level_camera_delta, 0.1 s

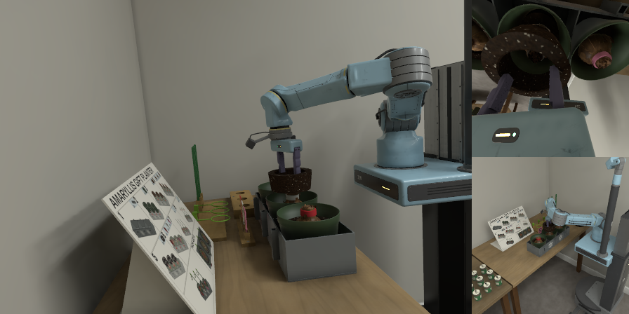R 124 162 916, 0 100 0, -42 0 91, 65. Base. Camera 369, -1 12 99, 100 9 0

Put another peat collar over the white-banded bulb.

R501504499500500500502 B500500500
